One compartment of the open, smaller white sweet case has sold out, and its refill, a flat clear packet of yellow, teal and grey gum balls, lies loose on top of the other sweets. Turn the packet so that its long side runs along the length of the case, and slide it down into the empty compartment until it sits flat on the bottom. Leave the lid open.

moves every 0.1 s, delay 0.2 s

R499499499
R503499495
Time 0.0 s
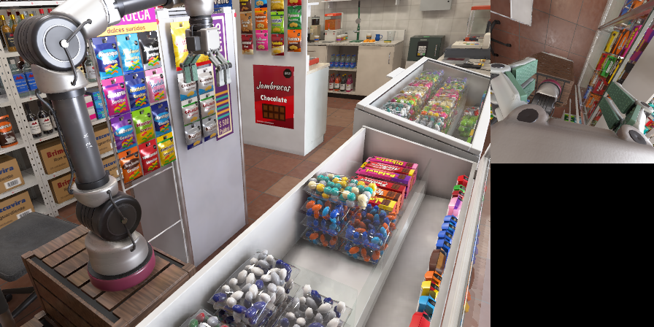C525 R468549495499600499580500440112

R509498488500501500500
R519499478500507500500
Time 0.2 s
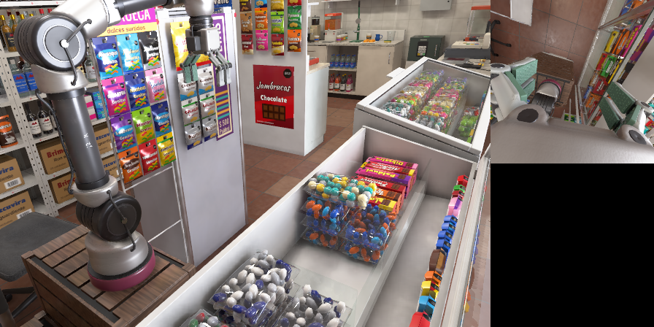C525 R468549495499600499580500440112

R529500467500513499500
R536501460500519499500
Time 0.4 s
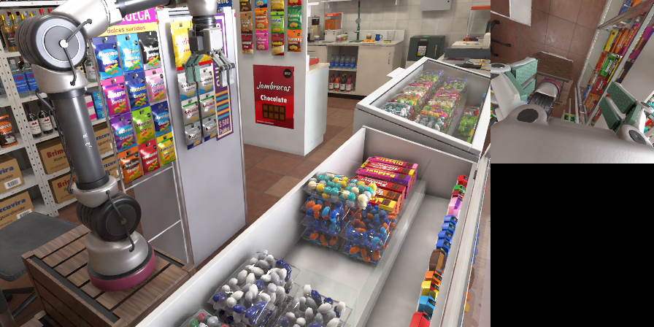C525 R471549492499600500579501439112

R538503457500523500500
R540505456499525500500
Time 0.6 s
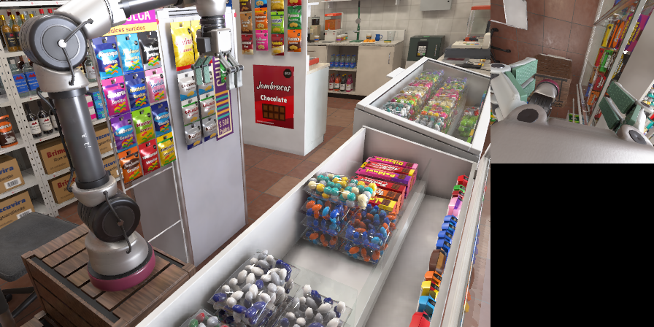C525 R478550484499600500571501430112

R540506455498526499500
R540507456499526499500
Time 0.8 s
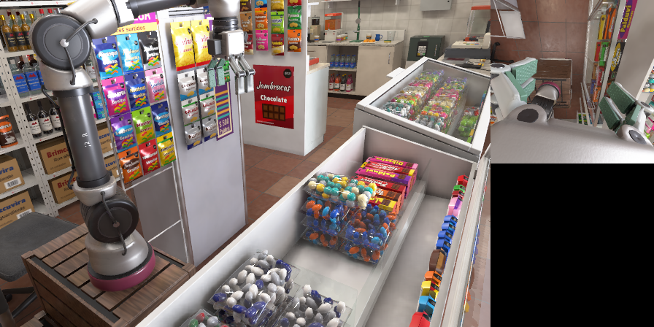C525 R487551474498600501558502418112

R539508456499526499500
R539510456498527499500
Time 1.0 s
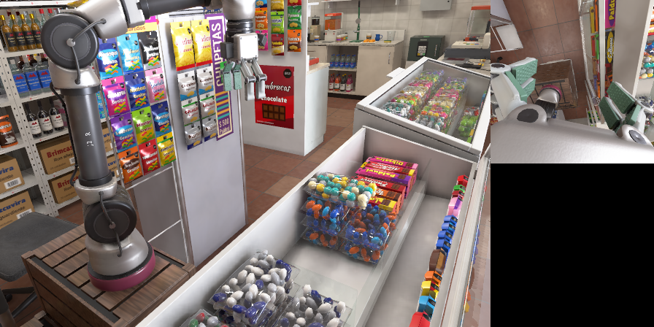C525 R496553464498600501540501409112

R539511457498527499500
R539513458499527499500
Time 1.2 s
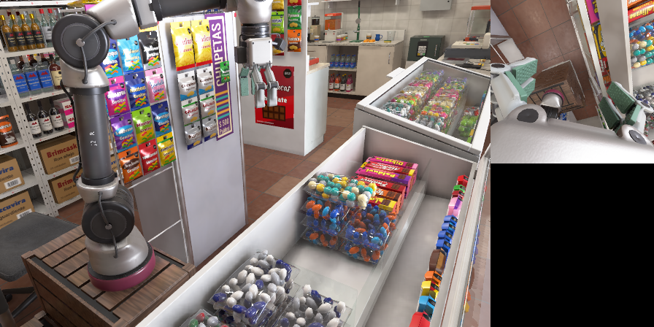C525 R504555455498600501522501402112

R538515458499528498500
R536517459499529499500
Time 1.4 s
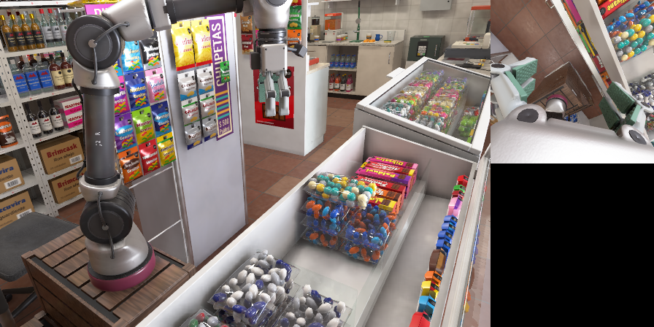C525 R513558445498600501501501400112

R535518461499529499500
R534520463499527499500
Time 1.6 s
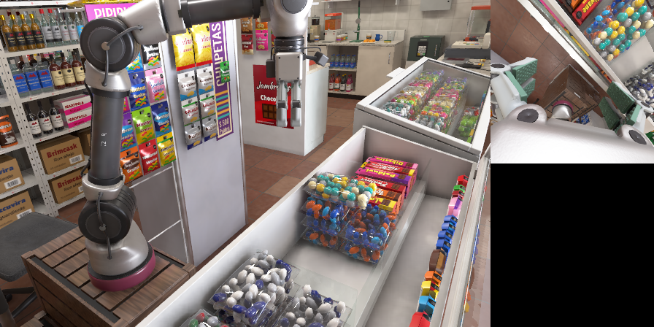C525 R521562436499600501480500402112

R532523464499526499500
R529525467499519499500
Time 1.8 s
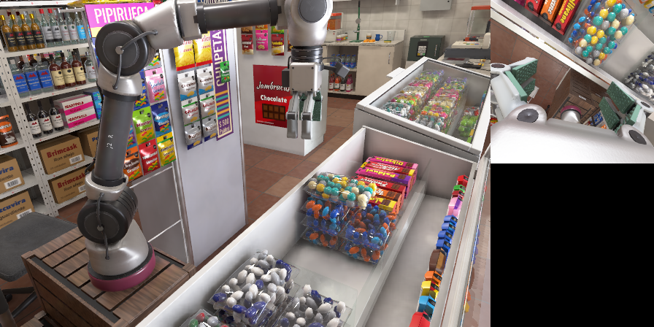C525 R529566427499600501460500409112

R525525472499509499500
R518521481499503499500
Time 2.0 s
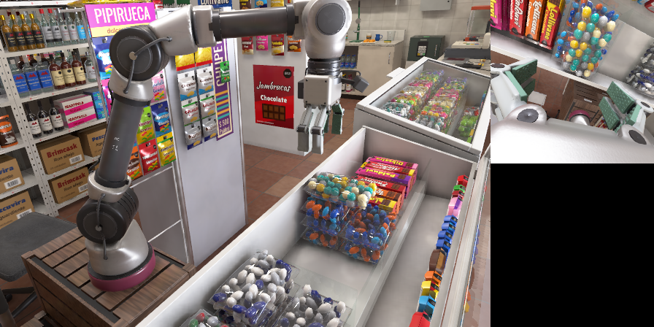C525 R536572419499600500444500417112

R510515489
R504507495
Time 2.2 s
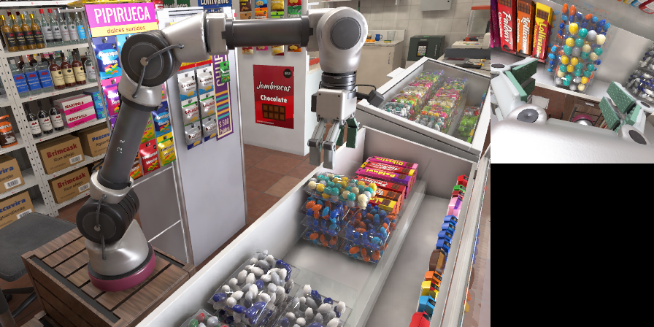C525 R541577414499600500440500420112

R501502497500500499500
hold
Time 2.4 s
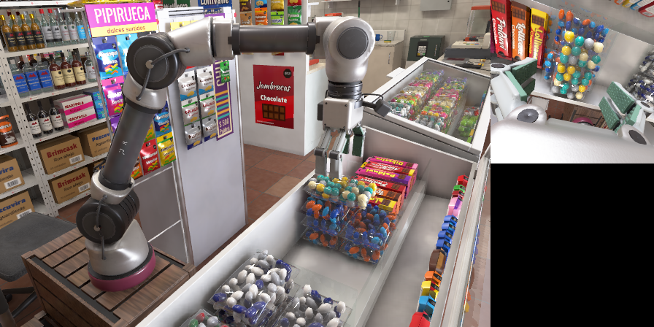C525 R543580412499600500440499420112

hold
R498499500
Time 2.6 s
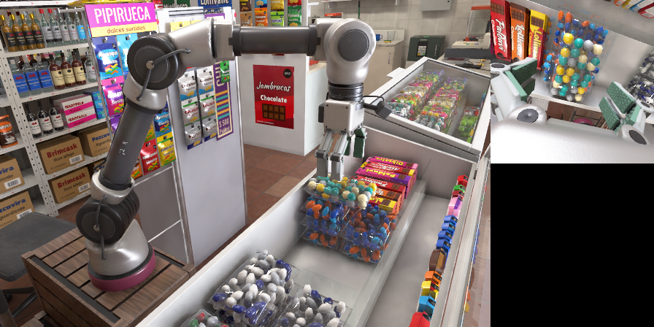C525 R543581411500600500440500420112

hold
hold
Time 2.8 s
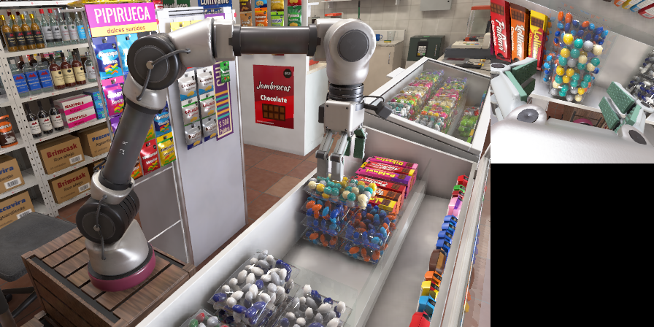C525 R543581411500600500440500420112

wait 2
R497496499
hold
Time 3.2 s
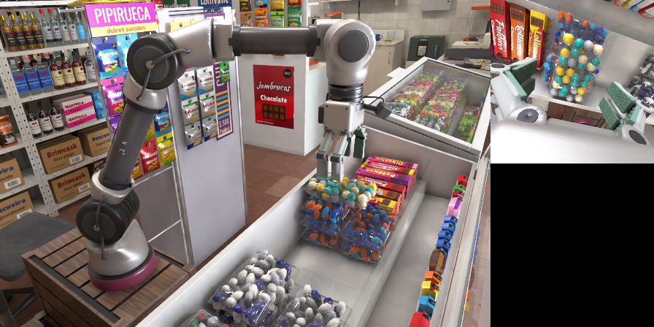C525 R543581411500600500440500420112

hold
R498498500
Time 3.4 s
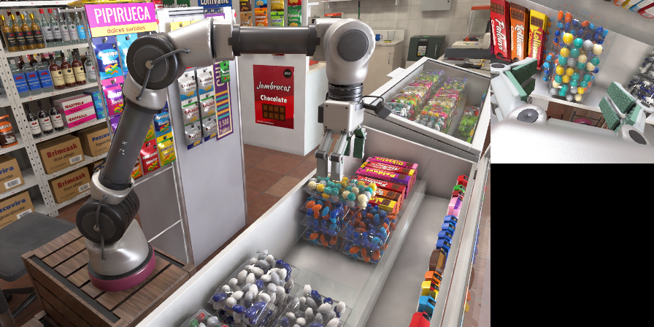C525 R543580411500600500440500420112

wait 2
R499505499
R500514499
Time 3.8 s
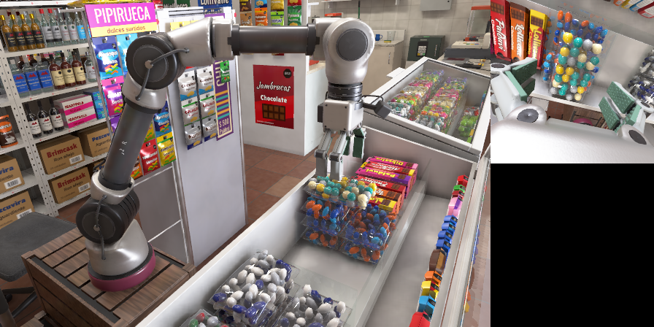C525 R542580411500600500440500420112

R500522499
R499526499
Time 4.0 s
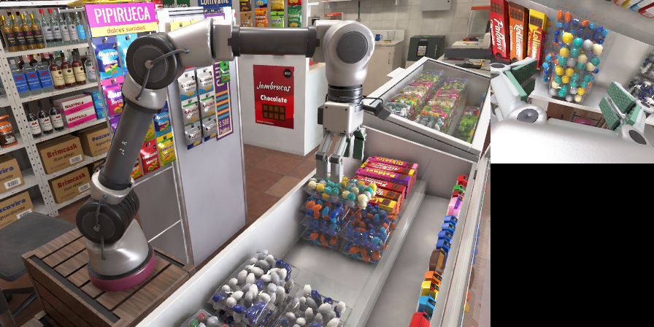C525 R543582411500600500440500420112

R499522499
R498514499500500500461
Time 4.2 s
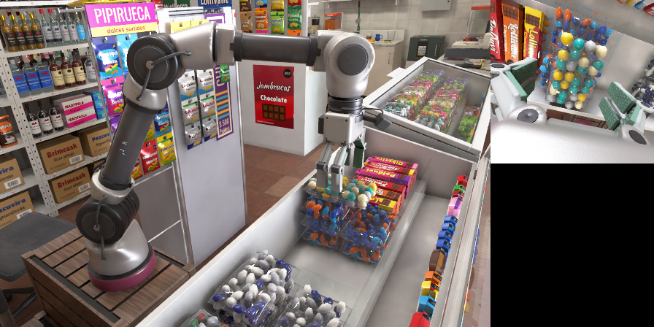C525 R543588411500600500440500420112

R498505500
R498500500
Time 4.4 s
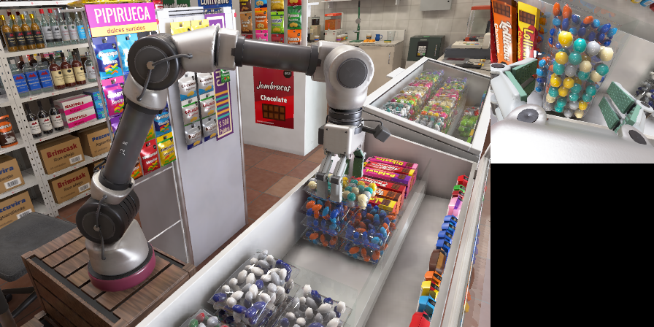C525 R543593411500600500440500420112

hold
hold
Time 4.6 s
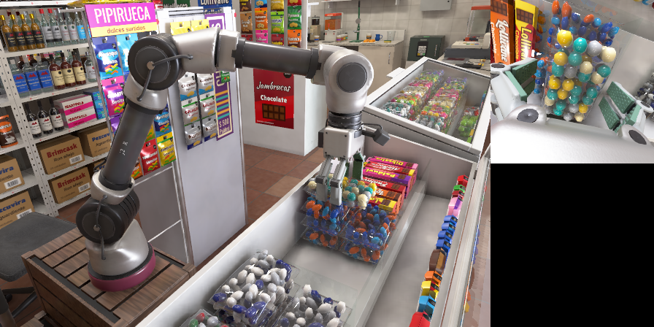C525 R543594411500600500440500420110

hold
hold
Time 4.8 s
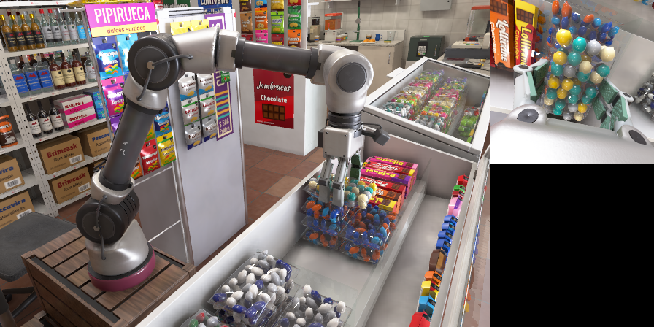C525 R543594411500600500440500420082

hold
hold
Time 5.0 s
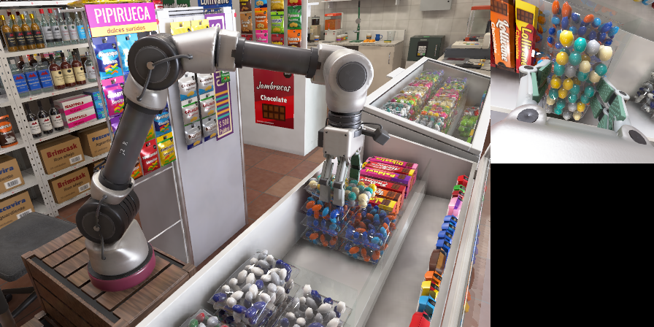C525 R543594411499600500440500420076

hold
R499491497
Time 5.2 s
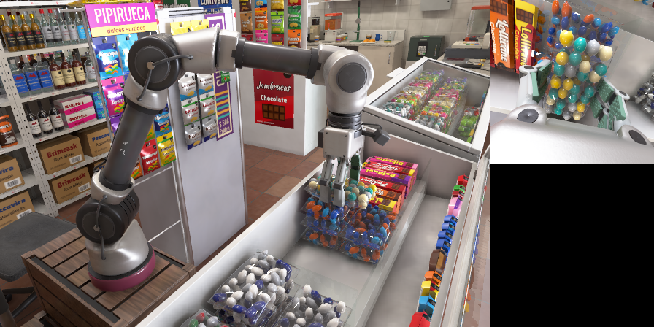C525 R543594411500600500440500420076

R499484493500498499500
R495478485500491499500
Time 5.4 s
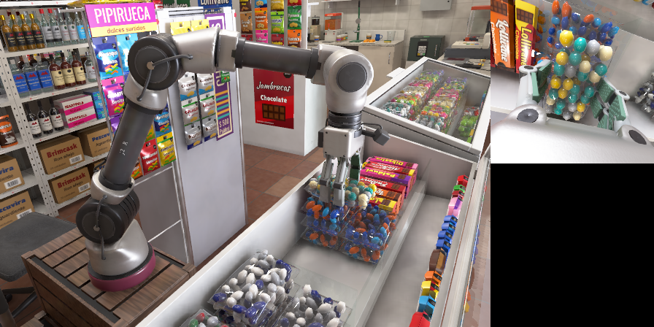C525 R543594411499600500440500420076

R491477479500483500500
R490482478500475500500
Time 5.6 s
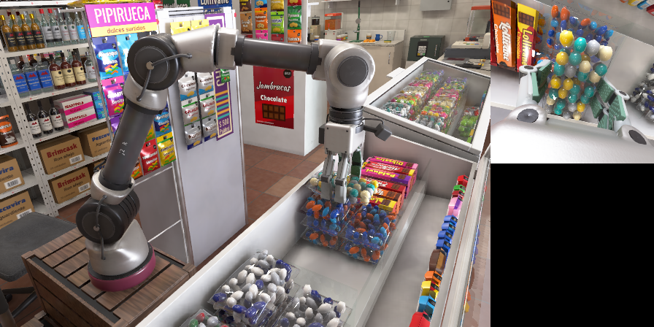C525 R543590409500600500442500418076

R490487479499470500500
R489491479499468500500
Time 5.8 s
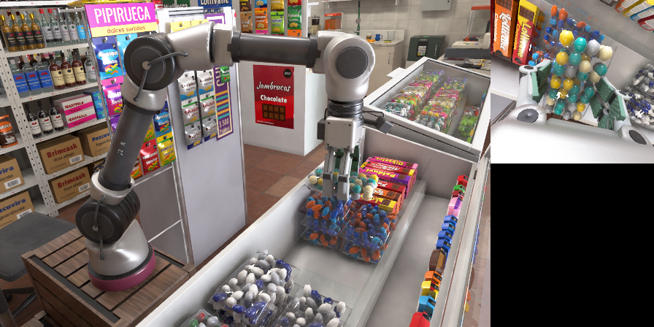C525 R541586404500600500456500410076

R487493479499467500500
R487496479499467500500
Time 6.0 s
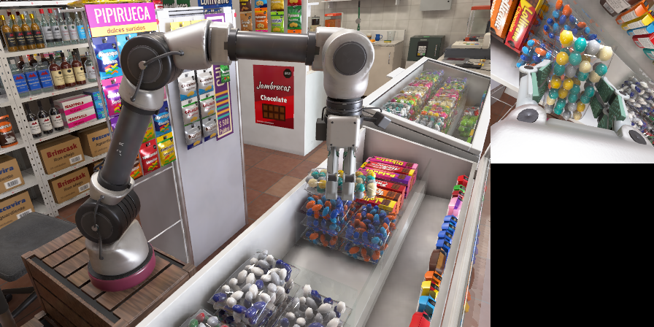C525 R539584399500600500478500402076

R487497479499467500500
R487499479499467501500
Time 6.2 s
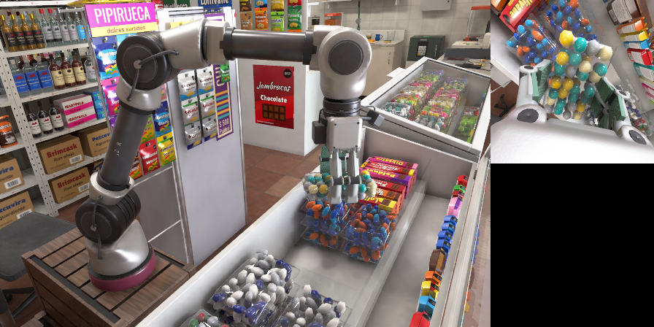C525 R536583395501600500504500400076

R487499479499467500500
R487501480500467500500
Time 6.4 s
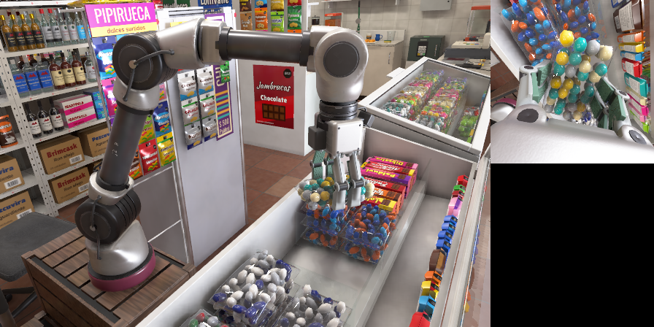C525 R534583390500600500529500404076

R487503481500468500500
R488507481499472500500
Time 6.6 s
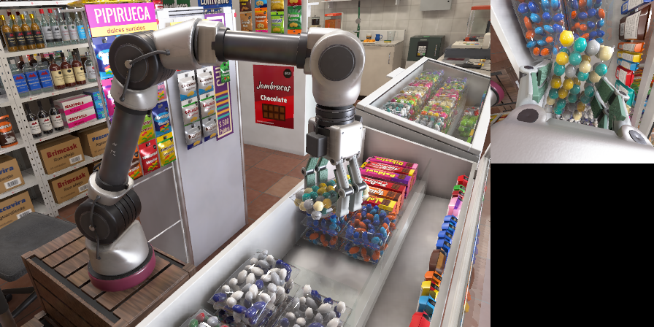C525 R531584386501600500552500414076

R489510483499478500500
R491510488500488500500
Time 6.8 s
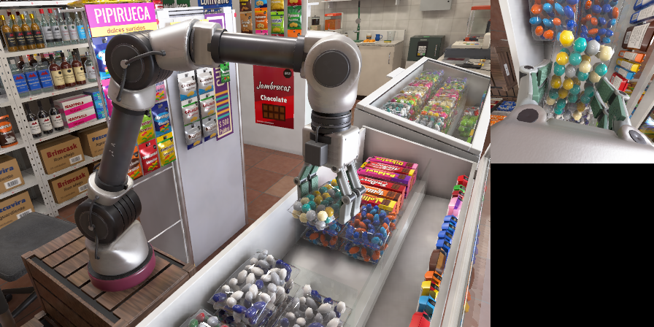C525 R529585382501600500570500429076

R495507493500496500500
R497503497
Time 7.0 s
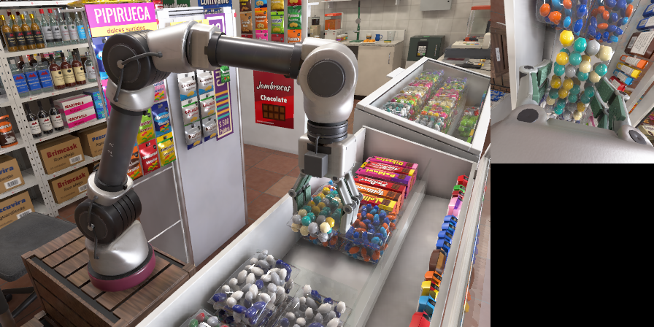C525 R527588379500600500580500440076

R498501499
hold
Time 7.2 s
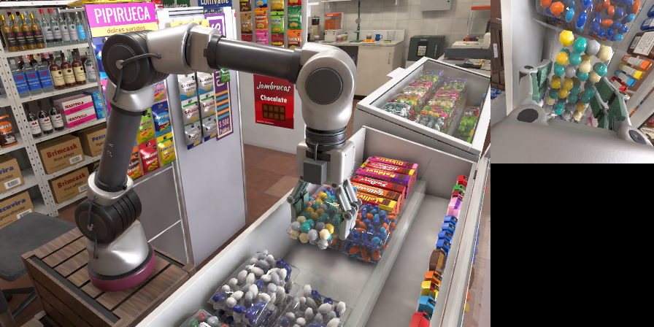C525 R526590377500600500581500441076

hold
hold
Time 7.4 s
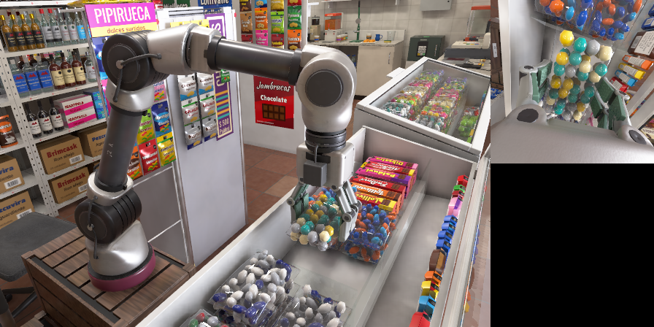C525 R526591377500600500581500441076

R498504499
R497512499
R497522500
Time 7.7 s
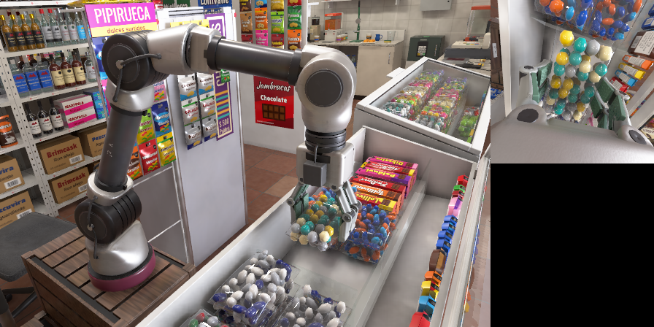C525 R526591377500600500581500441076

R498529500
R498533500
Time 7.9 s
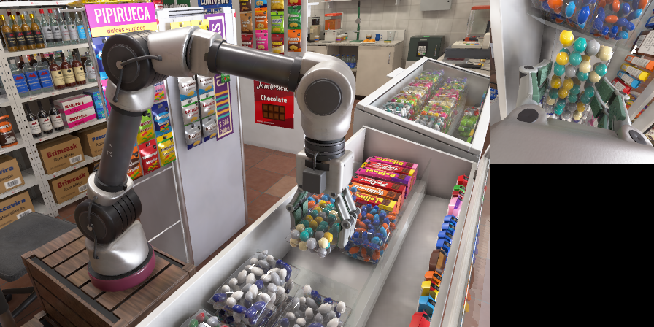C525 R525595377500600500581500441076

R498533499
R498530500
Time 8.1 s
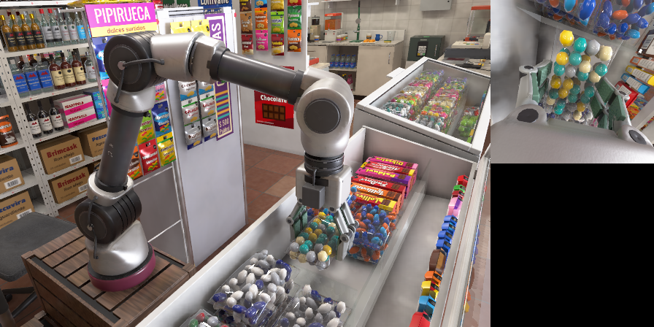C525 R525602377500600500581500441076

R499526500
R499520500
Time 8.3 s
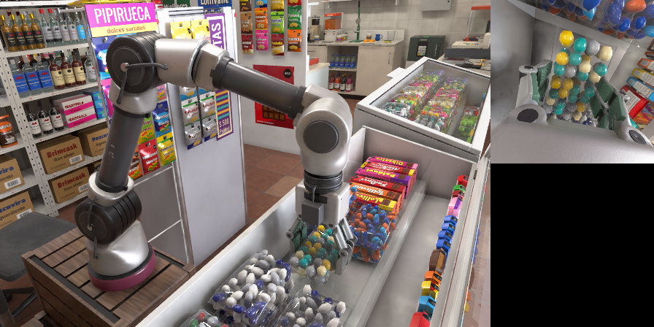C525 R525610377500600500581500441076

R498516500
R498510500
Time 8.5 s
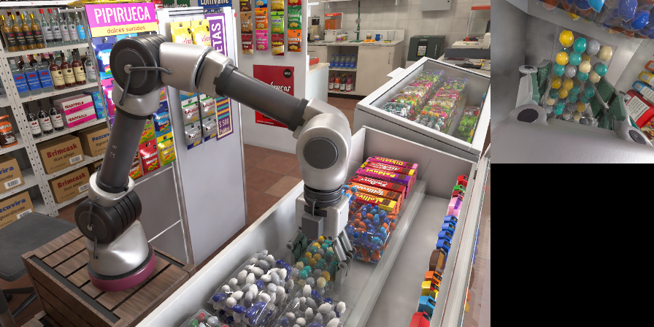C525 R525616377500600500581500441076

R499505499
R499501499
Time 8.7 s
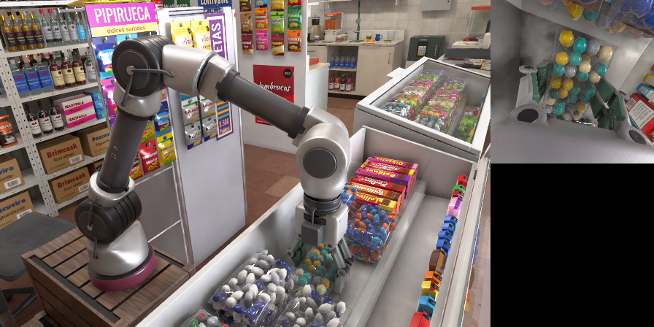C525 R525620377500600500581500441076

R498500500499500500507
R498500500499500500506
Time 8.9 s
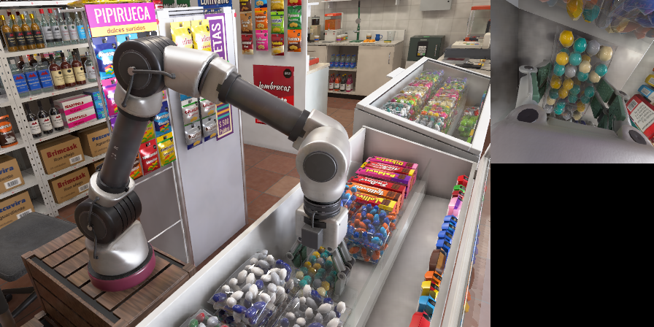C525 R525621377500600500581500441076

hold
hold
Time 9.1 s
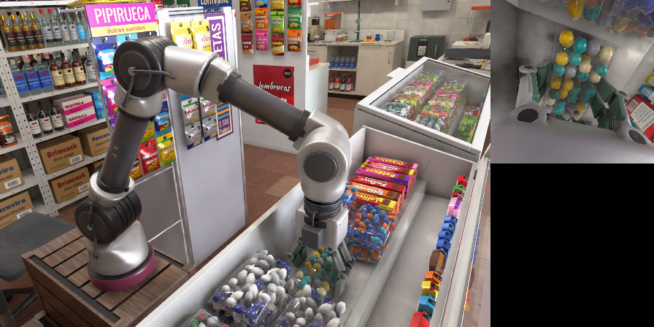C525 R525621377500600500581500441077

hold
hold
R499500500500500500529
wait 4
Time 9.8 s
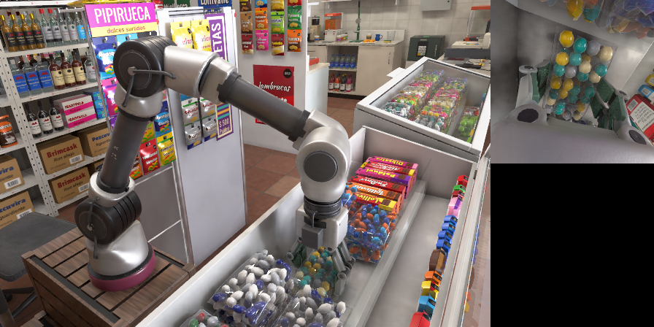C525 R525621377500600500580500441076

hold
hold
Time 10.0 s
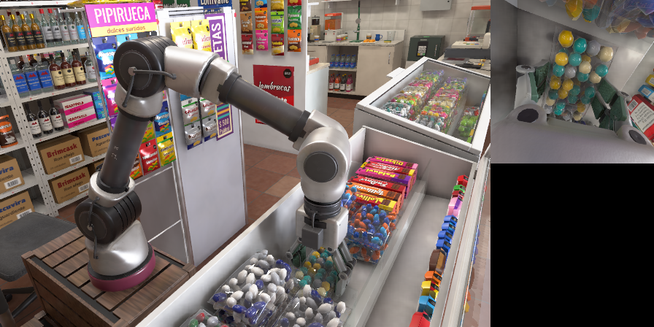C525 R525621377500600500580500441089

hold
R498494499
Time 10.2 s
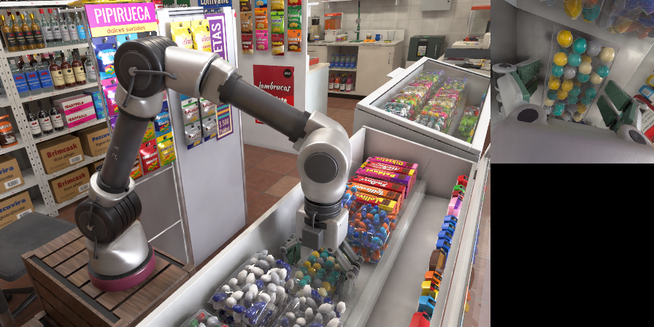C525 R525621377500600500581500441105

R498488499
R498477500
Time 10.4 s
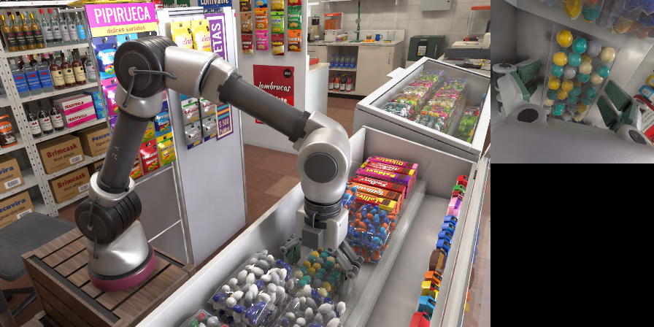C525 R525621377500600500581500441105

R498465500
R498456500
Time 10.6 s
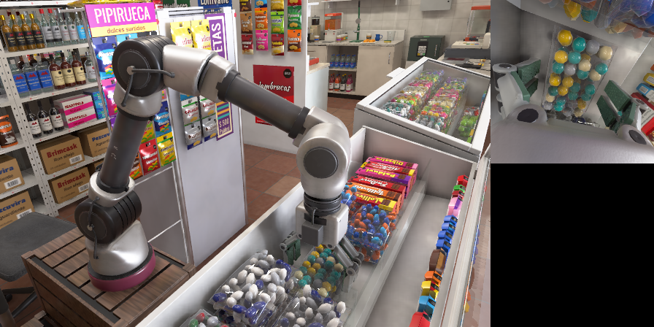C525 R525618377500600500581500441105

R498453500
R499453500
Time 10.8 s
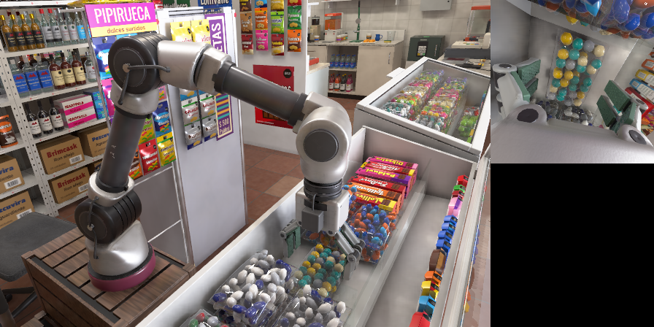C525 R525610377500600500581500441105

R499453500
R498456500
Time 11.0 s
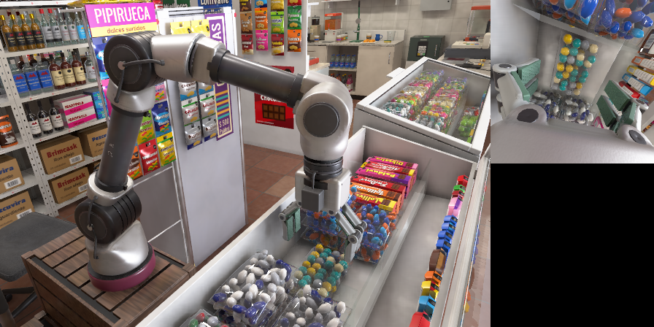C525 R525600377500600500581500441105

R498463499
R499472499
